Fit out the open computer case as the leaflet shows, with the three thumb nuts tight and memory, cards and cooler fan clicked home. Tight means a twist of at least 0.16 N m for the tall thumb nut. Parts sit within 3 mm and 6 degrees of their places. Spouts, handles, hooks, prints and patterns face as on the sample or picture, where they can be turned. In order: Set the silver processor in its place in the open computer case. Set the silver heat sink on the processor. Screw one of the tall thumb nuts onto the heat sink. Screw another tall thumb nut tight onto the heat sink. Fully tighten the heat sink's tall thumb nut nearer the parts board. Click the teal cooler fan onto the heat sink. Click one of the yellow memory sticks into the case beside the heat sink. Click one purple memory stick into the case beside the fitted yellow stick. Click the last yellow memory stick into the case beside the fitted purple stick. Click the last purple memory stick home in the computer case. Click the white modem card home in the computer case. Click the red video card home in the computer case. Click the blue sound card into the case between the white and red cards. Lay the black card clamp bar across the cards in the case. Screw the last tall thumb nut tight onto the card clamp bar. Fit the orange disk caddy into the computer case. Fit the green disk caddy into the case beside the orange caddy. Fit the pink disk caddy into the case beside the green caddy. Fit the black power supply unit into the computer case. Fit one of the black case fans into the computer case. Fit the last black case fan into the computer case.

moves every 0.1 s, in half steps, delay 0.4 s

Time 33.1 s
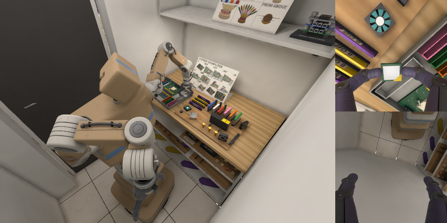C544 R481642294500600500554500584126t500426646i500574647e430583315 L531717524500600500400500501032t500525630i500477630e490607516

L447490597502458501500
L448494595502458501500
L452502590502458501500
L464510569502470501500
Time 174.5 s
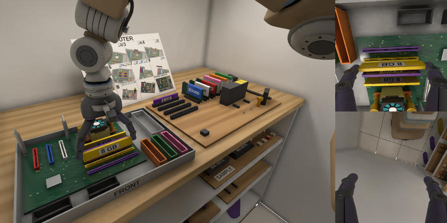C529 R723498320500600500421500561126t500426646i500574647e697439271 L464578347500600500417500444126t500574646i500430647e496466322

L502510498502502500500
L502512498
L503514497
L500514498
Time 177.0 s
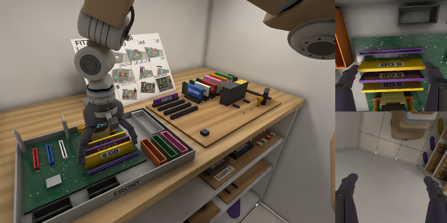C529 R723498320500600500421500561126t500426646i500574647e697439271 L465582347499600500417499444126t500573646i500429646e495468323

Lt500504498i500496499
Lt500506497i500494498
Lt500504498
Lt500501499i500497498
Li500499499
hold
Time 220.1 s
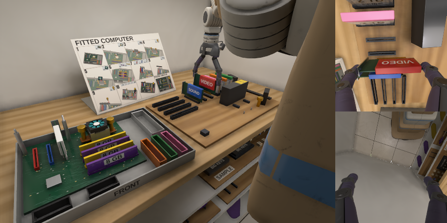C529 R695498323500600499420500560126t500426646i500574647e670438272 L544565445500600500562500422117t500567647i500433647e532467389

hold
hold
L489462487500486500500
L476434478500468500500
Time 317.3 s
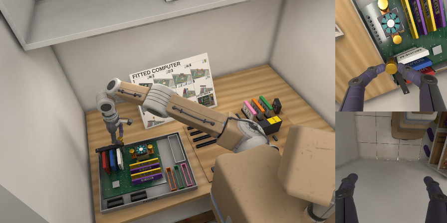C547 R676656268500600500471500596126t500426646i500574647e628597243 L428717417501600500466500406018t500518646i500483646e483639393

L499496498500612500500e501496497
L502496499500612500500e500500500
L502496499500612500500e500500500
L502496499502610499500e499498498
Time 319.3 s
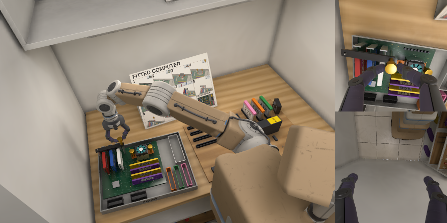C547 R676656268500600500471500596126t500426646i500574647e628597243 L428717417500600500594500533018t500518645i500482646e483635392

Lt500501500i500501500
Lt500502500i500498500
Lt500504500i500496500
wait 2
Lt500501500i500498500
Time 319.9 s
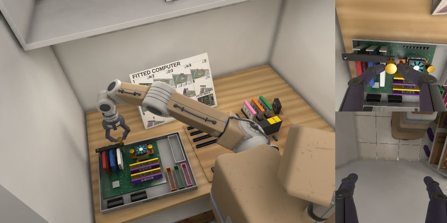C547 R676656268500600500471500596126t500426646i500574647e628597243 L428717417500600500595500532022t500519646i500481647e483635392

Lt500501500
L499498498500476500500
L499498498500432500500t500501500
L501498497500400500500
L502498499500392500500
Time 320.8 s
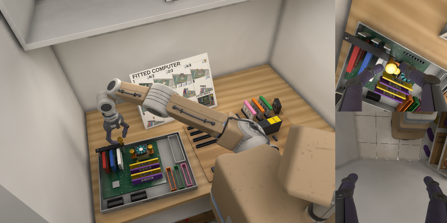C547 R676656268500600500471500596126t500426646i500574647e628597243 L428717417500600500556500583030t500523646i500477647e483639393

L502496499500392500500
L501496497500390500500
L501498497500390500500e503510507
L501498497500390500500e500500500
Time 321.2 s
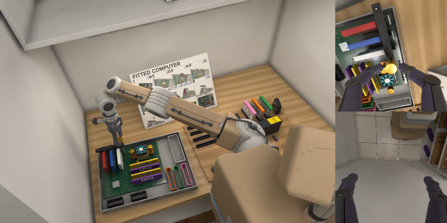C547 R676656268500600500471500596126t500426646i500574647e628597243 L428717417500600500479500598030t500523646i500477647e483646398

L500498496499392498500e501494497
L499496498499392498500e500498500
L499496498500392500500e501502502
L501498497500392500500e501502502
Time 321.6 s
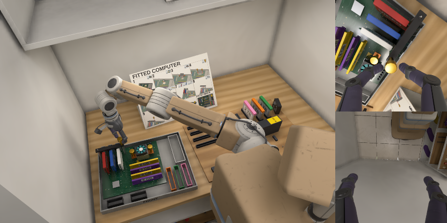C547 R676656268500600500471500596126t500426646i500574647e628597244 L428717417500600500413500550030t500523646i500477647e484648399

L501498497500390500500e500500500
L501498497500392500500e500500500
L501496497500392500500
L499496498500390500500e500500500
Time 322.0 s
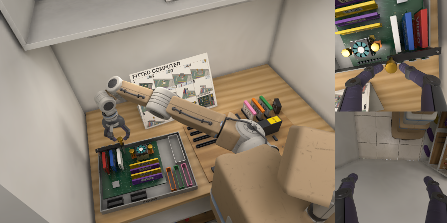C547 R676656268500600500471500596126t500426646i500574647e628597243 L428717417500600500404500471030t500523646i500477647e484648399

L499498498500390500500e498496496
L501498497500390500500e498496496
L501496497500388500500
L501498497500390500500e501502502
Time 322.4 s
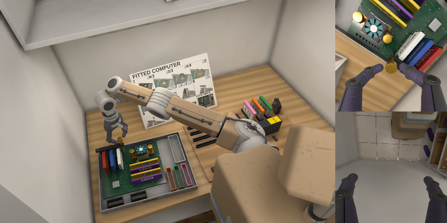C547 R676656268500600500471500596126t500426646i500574647e628597243 L428717417500600500455500410030t500523646i500477647e484648399

L501498497501392502500e497500499
L500496496501390502500e499498498
L501496497502414499500
L499498498502460499500
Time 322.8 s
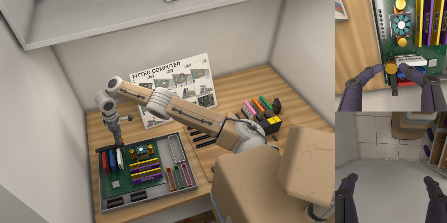C547 R676656268500600500471500596126t500426646i500574647e628597244 L428717417501600500535500406030t500523646i500477647e484648399

L499498498
hold
hold
L501498497t500495500i500506500
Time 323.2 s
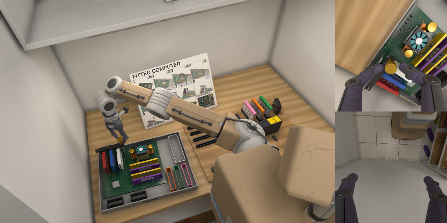C547 R676656268500600500471500596126t500426646i500574647e628597244 L428717417500600501582500442030t500523646i500477647e484649399

hold
Lt500495500i500506500
Lt500495500i500506500
Lt500497499i500505498
Lt500494498i500510496
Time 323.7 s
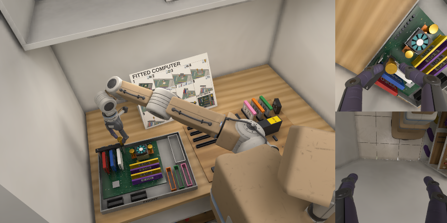C547 R676656268500600500471500596126t500426646i500574647e628597244 L428717417500600501582500443025t500521646i500479647e484649399

L501498497t500491496i500516493
Li500515494
L501496497500520500500t500490496i500516494
L501496497500554500500
L501496497500578500500
L501496497500588500500
L501496497500590500500
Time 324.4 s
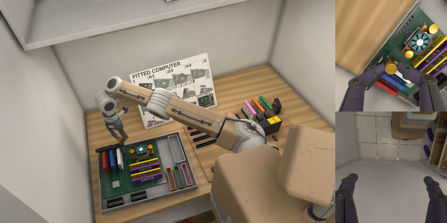C547 R676656268500600500471500596126t500426646i500574647e628597244 L428717417500600501581500441019t500518646i500483647e484648399

L501496497500586500500
L501496497500588500500
L501496497500590500500
L501496497500566500500t500493498i500511497e500490496
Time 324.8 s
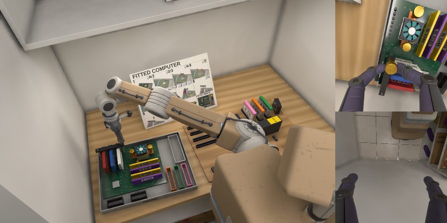C547 R676656268500600500471500596126t500426646i500574647e628597244 L428717417500600500535500406018t500518646i500483647e483643396

L501496497502532499500t500496499i500507498
hold
Lt500494498i500509497
Lt500492497i500510496
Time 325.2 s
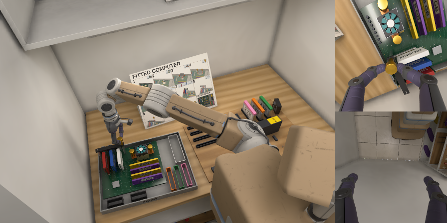C547 R676656268500600500471500596126t500426646i500574647e628597243 L428717417500600499471500404018t500518646i500483647e483639393

L499496498500518500500t500486494i500520491
L499496498500552500500t500476489i500533483e501500502
L499496498501576502500t500467481i500545470e501500502
L500496500501584502500t500470483i500542473e501500502
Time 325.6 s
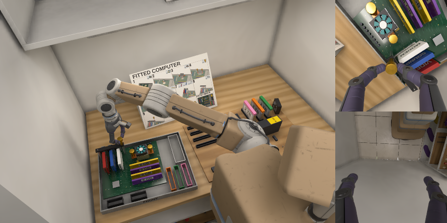C547 R676656268500600500471500596126t500426646i500574647e628597243 L428717417501600500464500407019t500518646i500483647e483639393

L500496500500566500500t500469483i500543472
L502496499500532500500t500468482i500544470
hold
hold
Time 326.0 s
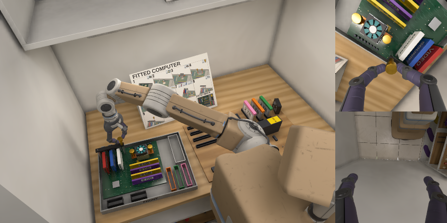C547 R676656268500600500471500596126t500426646i500574647e628597243 L428717417500600500424500435016t500517645i500484646e483639393

L502496499500542500500e500506504
L502496499500578500500
L502496499500558500500
hold
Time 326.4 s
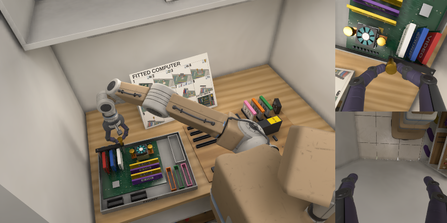C547 R676656268500600500471500596126t500426646i500574647e628597243 L428717417500600500416500446016t500517645i500484646e483638393

hold
hold
L502496499500544500500e500508504
L502496499500580500500
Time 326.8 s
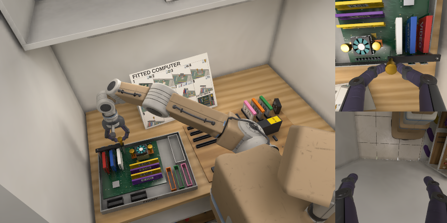C547 R676656268500600500471500596126t500426646i500574647e628597243 L428717417500600499402500480016t500517645i500484646e483637393

L503496501500560500500
L503496501500524500500
hold
hold
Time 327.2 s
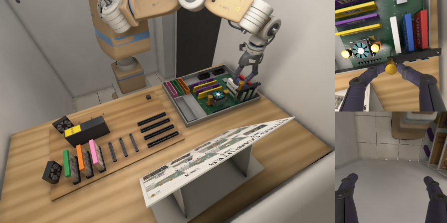C550 R308556496500600500545500411126t500426646i500574647e351496528 L578617392500600501600500508016t500517645i500484646e519537406

L498496500500546500500e501506496
L498496500500580500500
L498496500500560500500e500500502
L496496499498524500500
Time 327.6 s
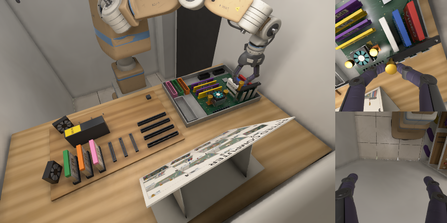C550 R308555496500600500545500411126t500426646i500574647e351496528 L578617391500600501600500499016t500517645i500484646e519536406

hold
hold
Lt500475487i500535480
Lt500491497i500513495
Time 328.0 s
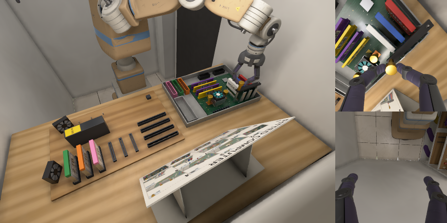C550 R308555496500600500545500411126t500426646i500574647e351496528 L578617392500600501592500462016t500517645i500484646e519537406

Lt500501500i500499500
Lt500503500i500497500
Lt500504500i500496500
L498496499
Lt500502500
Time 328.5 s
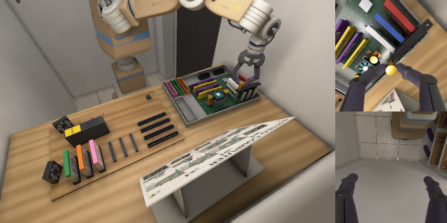C550 R308555496500600500545500411126t500426646i500574647e351496528 L578616392500600501592500461018t500518646i500483646e519537406

Li500497500
L499496504
L499486502
L500474502t500501500
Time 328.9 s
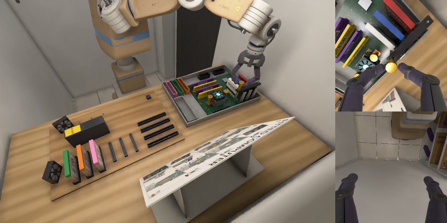C550 R307556496500600500545500411126t500426646i500574647e351496528 L577616391500600500592500460026t500522646i500480646e519537406

L500468502
L499470502
L499482502
hold
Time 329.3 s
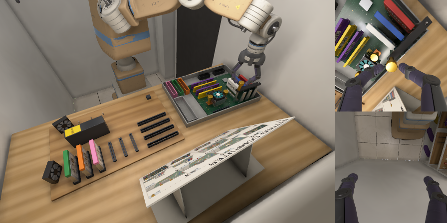C550 R307556496500600500545500411126t500426646i500574647e351496529 L577614391500600500592500461029t500523646i500477647e519535406

hold
L492484483500502500500t500506500i500494500
L481470461500504500500t500518500i500482500
L468466436500506500500t500529500i500471500
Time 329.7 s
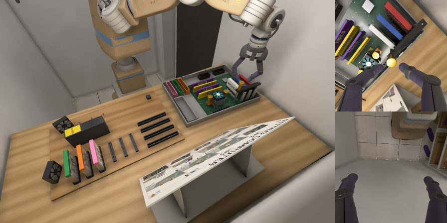C550 R307556496500600500545500411126t500426646i500574647e351496529 L577610391500600500592500461030t500524646i500477647e518533405

L458470417500508500500t500531500i500464500
L451478407500510500500t500523500
L448482410498510500500t500514500
L444484410498510500500
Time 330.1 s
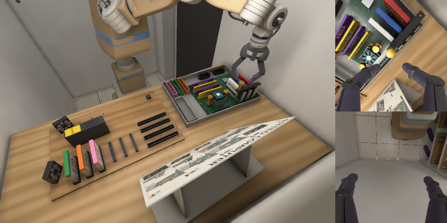C550 R307555496500600500545500411126t500426646i500574647e351496529 L574606383500600501591500458061t500540646i500462647e515530401

L442484413498510500500
L439484414499512502500
L433482415499512502500
L429482418498510500500
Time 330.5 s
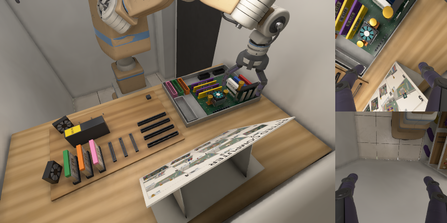C550 R307556496500600500545500411126t500426646i500574647e351496529 L562602362501600501587500451112t500565646i500436647e510525392

L429484424498510500500
L426484429499512502500
L422482432499512502500
L417486435498512500500
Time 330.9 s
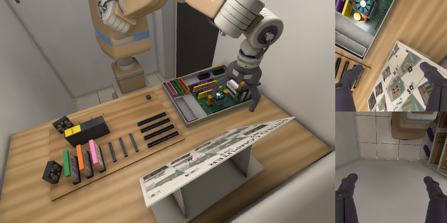C550 R307556495500600500545500411126t500426646i500574647e351496529 L548599343501600501583500444113t500565646i500436647e502523383

L412490439498512500500
L409492445499512502500
L406496450499512502500
L405500457499512502500
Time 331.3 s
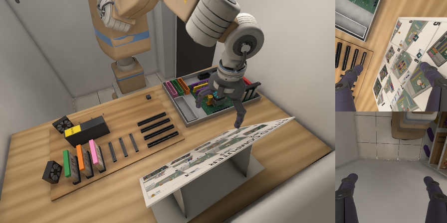C550 R307556496500600500545500411126t500426646i500574647e351496529 L531596327501600501578500437113t500565646i500436647e494521375

L403504461500512502500
L402512468498512500500
L401522474499512502500
L398526479499510502500
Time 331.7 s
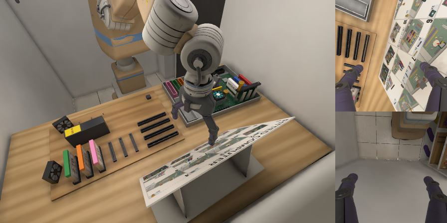C550 R307556496500600500545500411126t500426646i500574647e351496529 L510596315501600501572500430113t500565646i500436647e485519369

L397530483499510502500
L397528489499512502500
L398526495500510500500
L397526500500510500500
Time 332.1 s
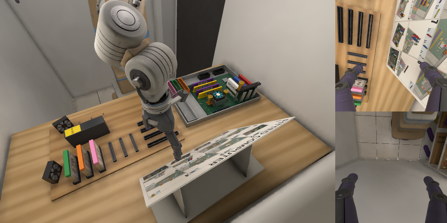C550 R307555496500600500545500411126t500426646i500574647e351496529 L488600308501600500565500424113t500565646i500436647e479519365

L398526502499510502500
L397524506499510502500
L396524510499510502500
L395524515499510502500
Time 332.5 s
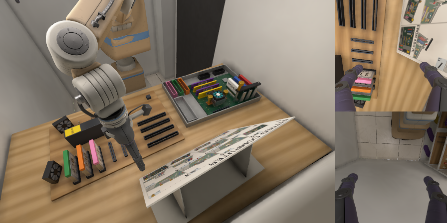C550 R307556496500600500545500411126t500426646i500574647e351496529 L465607306501600501559500419113t500565646i500436647e472521361

L397526518500510502500
L400530522500510502500
L412532521500508502500
L436532517499506502500
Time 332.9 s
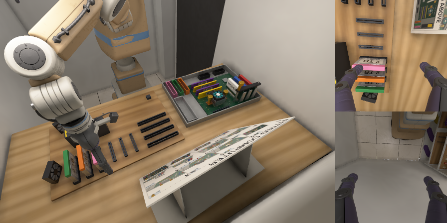C550 R307555495500600500545500411126t500426646i500574647e351496529 L442613308501600500553499415113t500565646i500436647e463523358

L465524510499504502500
L487512505
hold
hold
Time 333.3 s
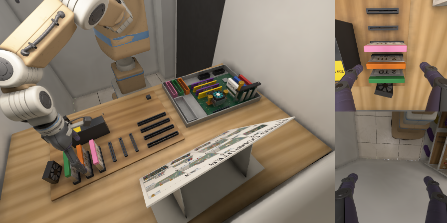C550 R307556495500600500545500411126t500426646i500574647e351496529 L423621311501600500547499412113t500565646i500436647e451526355

L501494504
L501498504
L503508503
L503520505500502502500
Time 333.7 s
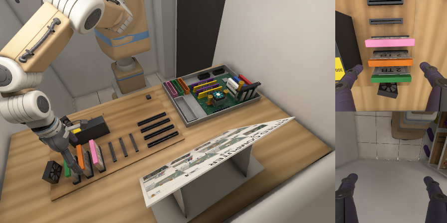C550 R307555496500600500545500411126t500426646i500574647e351496529 L421623311500600500547500412113t500565646i500436647e450527354

L503524505
L503522503
L500512502
hold
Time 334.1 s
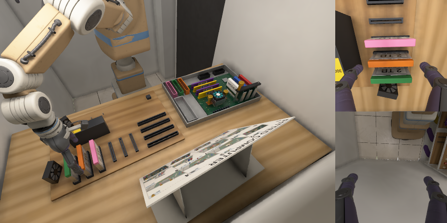C550 R307555496500600500545500411126t500426646i500574647e351496529 L421626312500600500546500411113t500565646i500436647e451529354

hold
hold
hold
L503496503
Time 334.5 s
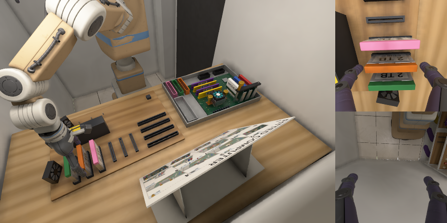C550 R307555495500600500545500411126t500426646i500574647e351496529 L421629312500600500546501411113t500565646i500436647e450531353

L503496505
hold
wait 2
Lt500495500i500505500
hold
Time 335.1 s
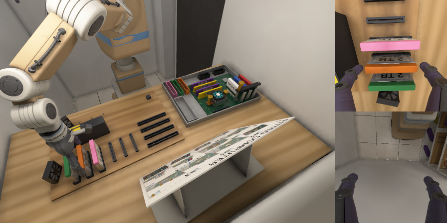C550 R307555496500600500545500411126t500426646i500574647e351496529 L421629312499600500546501411113t500565646i500436647e451531353

hold
Lt500498500i500505500
Li500505500
Lt500503500i500505500
Li500501500
Lt500492501i500514501
Lt500475500i500534498
Lt500461497i500554490
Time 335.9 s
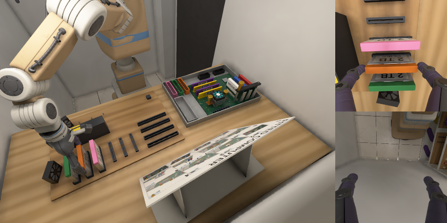C550 R307555496500600500545500411126t500426646i500574647e351496529 L421629312500600500546501411101t500561647i500444647e451531353

Lt500460495i500559485
Lt500459494i500560483
L502486501
L503468503
L506442507
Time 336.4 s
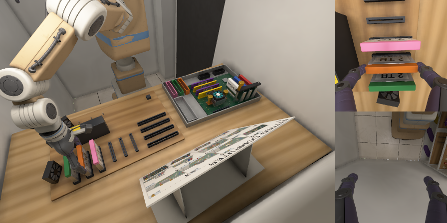C550 R307555495500600500545500411126t500426646i500574647e351496529 L421629312499600500546501411093t500556647i500446647e451531353

L515418513
L529404520500502498500
L541400525
L560426535
L581470547
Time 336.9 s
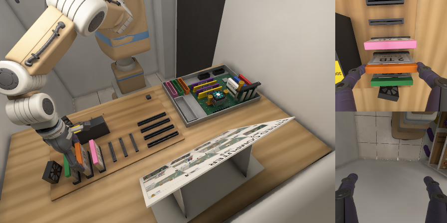C550 R307555495500600500545500411126t500426646i500574647e351496529 L422621312499600500546500411093t500555647i500446647e454524356

L595506556500502500500
L598524557
L598532557
L596532558501502498500
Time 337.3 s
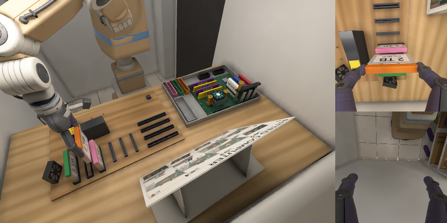C550 R307556496500600500545500411126t500426646i500574647e351496529 L433604318500600500545500411093t500555647i500446647e468516363

L594536558
L589542555501502498500
L577542546
L560536535
